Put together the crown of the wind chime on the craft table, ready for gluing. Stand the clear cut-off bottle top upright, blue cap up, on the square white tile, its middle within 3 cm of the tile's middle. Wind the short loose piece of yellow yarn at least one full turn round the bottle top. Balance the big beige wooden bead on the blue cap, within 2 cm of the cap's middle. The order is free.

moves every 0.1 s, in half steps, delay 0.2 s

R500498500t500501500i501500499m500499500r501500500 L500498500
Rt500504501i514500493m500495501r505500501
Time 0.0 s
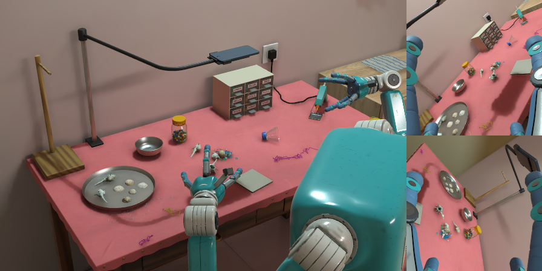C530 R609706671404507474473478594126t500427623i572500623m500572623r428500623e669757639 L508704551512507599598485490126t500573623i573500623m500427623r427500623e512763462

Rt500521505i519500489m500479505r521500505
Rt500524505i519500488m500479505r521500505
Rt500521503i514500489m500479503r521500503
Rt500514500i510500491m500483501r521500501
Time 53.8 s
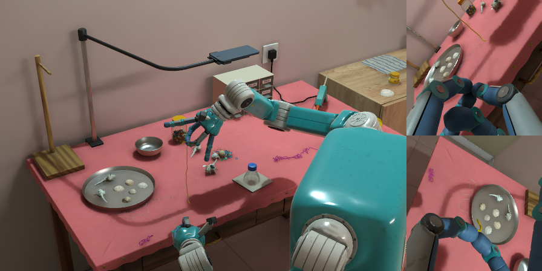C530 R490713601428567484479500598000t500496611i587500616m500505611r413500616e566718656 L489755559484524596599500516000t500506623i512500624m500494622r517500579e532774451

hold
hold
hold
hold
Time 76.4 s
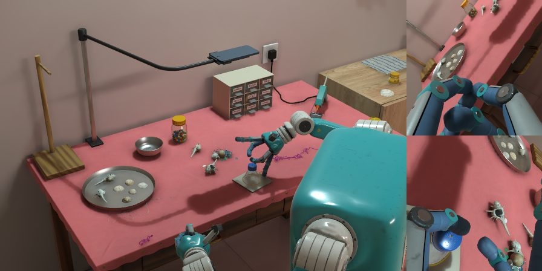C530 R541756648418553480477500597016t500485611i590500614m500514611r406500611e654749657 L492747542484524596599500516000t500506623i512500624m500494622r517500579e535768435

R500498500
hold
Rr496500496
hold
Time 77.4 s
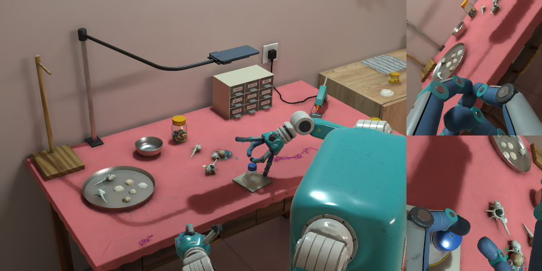C530 R541756649418553480477500597016t500485611i590500614m500514611r404500609e654749658 L492747542484524596599500516000t500506623i512500624m500494622r517500579e535768435

R483496517502494501500r499500499
R481496513502492501500
R481498507500492500500r501500501
R478498505500494500500r502500502
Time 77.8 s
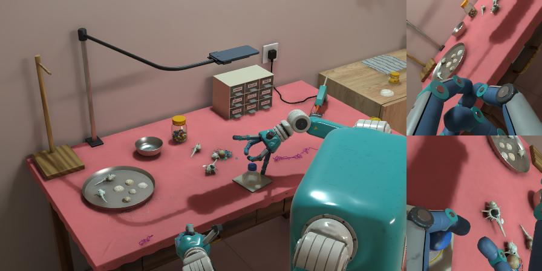C530 R538756651418553478474500597016t500485611i590500614m500514611r402500606e651748659 L492747542484524596599500516000t500506623i512500624m500494622r517500579e535769435

R476496503500492500500
R477496499499490502500r503500503
R479498498499492502500
R480498496500492500500r501500501
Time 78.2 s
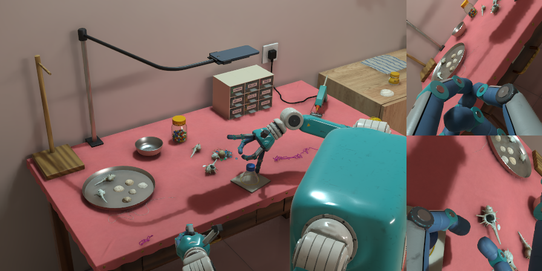C530 R533756652420553473468500595016t500485611i590500614m500514611r402500607e646748662 L492747542484524596599500516000t500506623i512500624m500494622r517500579e535768435

R481498494500492500500r499500499
R484498494500494500500r500500499
R488498495500496500500
hold
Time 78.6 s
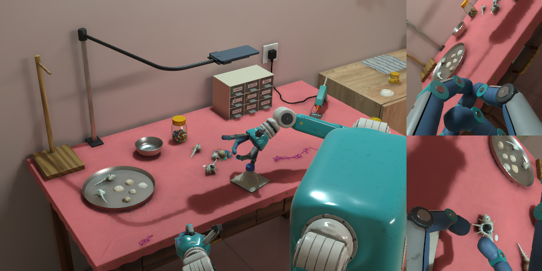C530 R528756652421553468462501593016t500485611i590500614m500514611r404500608e640748664 L492747542484524596599500516000t500506623i512500624m500494622r517500579e535768435

hold
Rr498500498
Rr498500498
Rr498500498
R500498497r498500498
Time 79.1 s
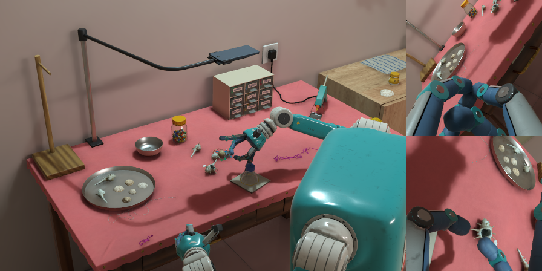C530 R527756651422553466461501592016t500485611i590500614m500514611r407500612e638748664 L492747542484524596599500516000t500506623i512500624m500494622r517500579e535768435

R500498494r498500498
R499496492r498500498
R499496492r498500498
R500498494
R500498497
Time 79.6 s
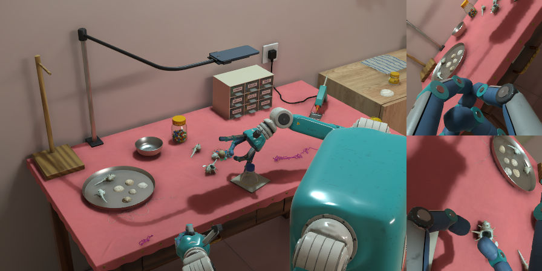C530 R527756650422553466461501592016t500485611i590500614m500514611r409500613e638748664 L492747542484524596599500516000t500506623i512500624m500494622r517500579e535768435

Rr496500497
hold
hold
Rr497500497
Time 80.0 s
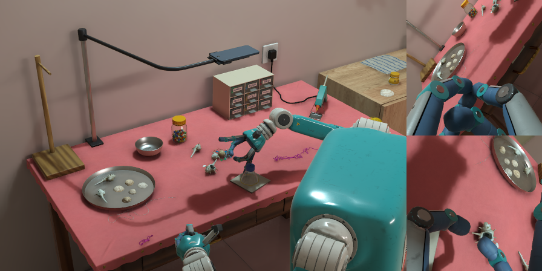C530 R526756649422553466461501592016t500485611i590500614m500514611r409500613e638748664 L492747542484524596599500516000t500506623i512500624m500494622r517500579e535768435

Rr497500497
R501498498r497500497
R498498499r498500498
R497498497
R496498499
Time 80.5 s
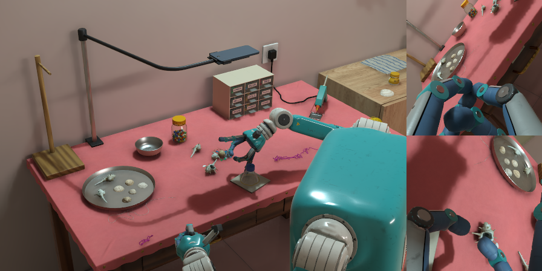C530 R526756649422553466461501592016t500485611i590500614m500514611r407500612e638749664 L492747542484524596599500516000t500506623i512500624m500494622r517500579e535768435

R496496499r498500498
R496492499r498500498
R498488499r498500498
R501484498
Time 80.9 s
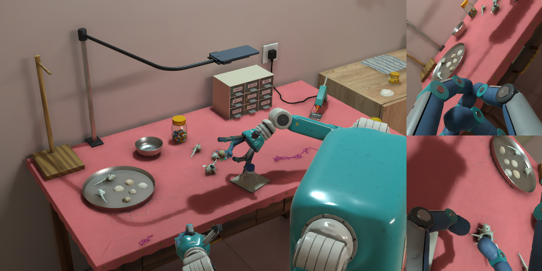C530 R525756649422553466461501592016t500485611i590500614m500514611r408500613e637749664 L492747542484524596599500516000t500506623i512500624m500494622r517500579e535768435

R503480500
R502476504503500497500r496500497
R499474510505500494500
R496482523507498485500
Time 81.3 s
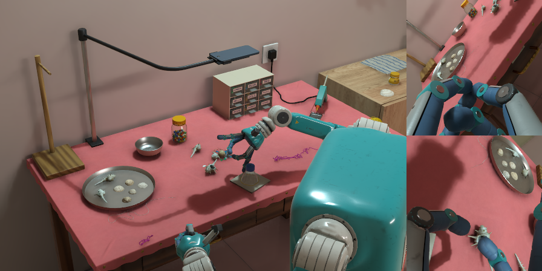C530 R525753649422553466461501592016t500485611i590500614m500514611r410500614e636747665 L492747542484524596599500516000t500506623i512500624m500494622r517500579e535768435

R495494540512498476500r497500497
R494498547513498472500r497500497
R494498547515498470500r497500497
R494500550515500470500r498500498
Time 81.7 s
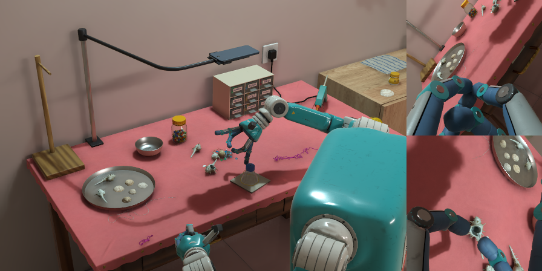C530 R525750654429563469460499592016t500485611i590500614m500514611r407500611e631740670 L492747542484524596599500516000t500506623i512500624m500494622r517500579e535768435

R494500550516500472500
R494500547517498470500
R494500547516498469500r498500498
R494500547515500470500r498500498
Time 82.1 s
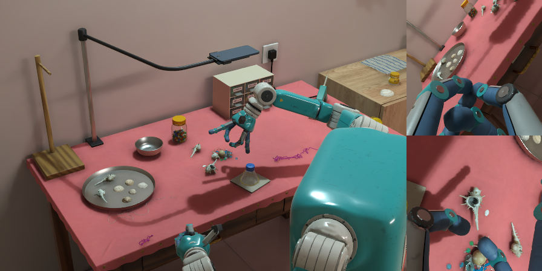C530 R523751665445580477459498591016t500485611i590500614m500514611r408500612e622730675 L492747542484524596599500516000t500506623i512500624m500494622r517500579e535769435

R494502547515500470500r498500498
R494502547515498470500
R494500545515498473500
R495500540514498478500
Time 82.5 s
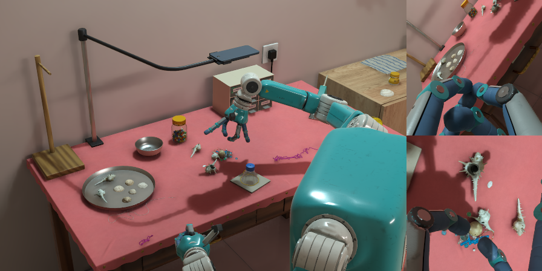C530 R522752676466593487457497590016t500485611i590500614m500514611r409500613e610723676 L492747542484524596599500516000t500506623i512500624m500494622r517500579e535769435

R497500531511500481500
R499498517506500487500
R500496506
hold
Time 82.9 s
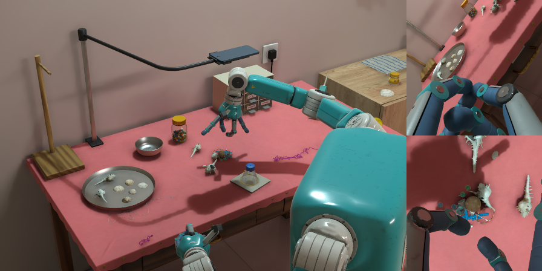C530 R522753685484599495456497590016t500485611i590500614m500514611r410500614e600718675 L492747542484524596599500516000t500506623i512500624m500494622r517500579e535769435

hold
R504500493500516500500
R509500486498532499500
R513500482497544497500
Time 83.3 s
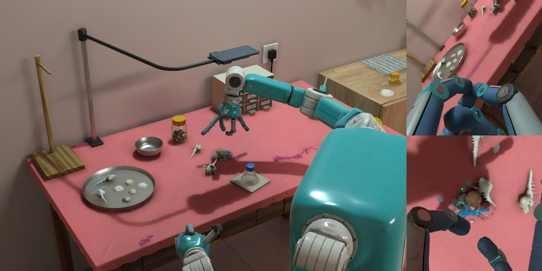C530 R522753686486599496456497590016t500485611i590500614m500514611r410500614e599717675 L492747542484524596599500516000t500506623i512500624m500494622r517500579e535768435

R515500479497552497500e510514501
R515500479497556497500e511516499
R517502477495558496500e508514499
R515500476495558496500e510508501
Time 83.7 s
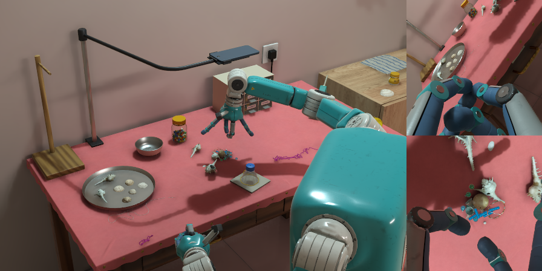C530 R524754683486599499486499599016t500485611i590500614m500514611r410500614e601719675 L492747542484524596599500516000t500506623i512500624m500494622r517500579e535769435

R516502474495558496500e512492505
R517500477495558496500e512490505
R517498477495558496500e509496502
R516502474495558496500e507490504
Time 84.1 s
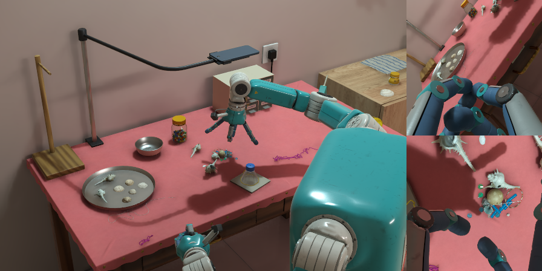C530 R527755678489599501529502596016t500485611i590500614m500514611r410500614e603720676 L492747542484524596599500516000t500506623i512500624m500494622r517500579e535769435

R517500477497560497500e512488505
R517500477497560497500
R517500477495558496500e506494502
R515500476495558496500e507488504
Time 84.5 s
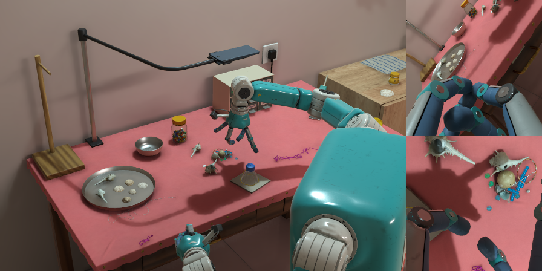C530 R531755673492600503568503574016t500485611i590500614m500514611r410500614e606718676 L492747542484524596599500516000t500506623i512500624m500494622r517500579e535768435

R515500479497558497500e506492502
R517500477495558496500e504500501
R517502477495558496500e507486504
R517502477495560496500
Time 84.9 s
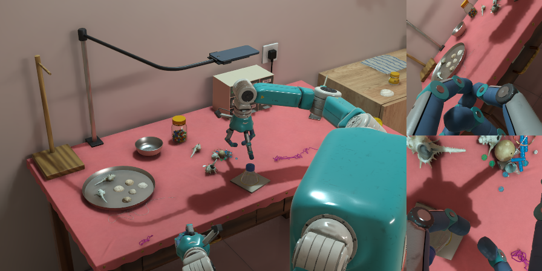C530 R534756668496600503593503538016t500485611i590500614m500514611r410500614e607717677 L492747542484524596599500516000t500506623i512500624m500494622r517500579e535768435

R517502477497560497500
R517514477497558497500
R515526479497554497500
R513536482498546499500
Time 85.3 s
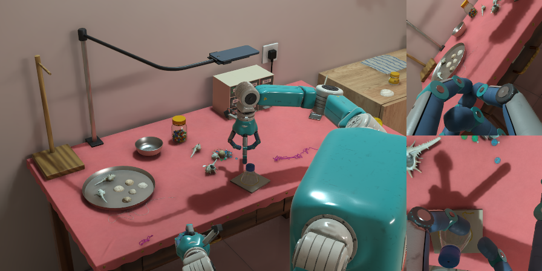C530 R538757663499600501600501494016t500485611i590500614m500514611r410500614e609715677 L492747542484524596599500516000t500506623i512500624m500494622r517500579e535769435

R510540485500536500500
R506524492500522500500
R503506497
hold
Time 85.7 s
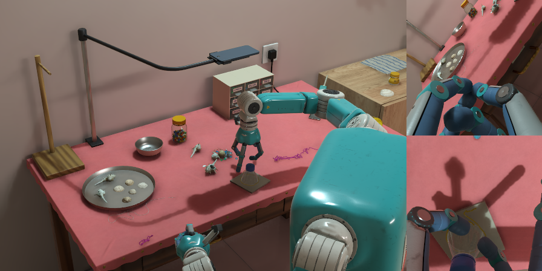C530 R540765659500600500592500460016t500485611i590500614m500514611r410500614e611719677 L492747542484524596599500516000t500506623i512500624m500494622r517500579e535769435

hold
R497516500496498502500
R496532502495496503500
R496534502495498503500
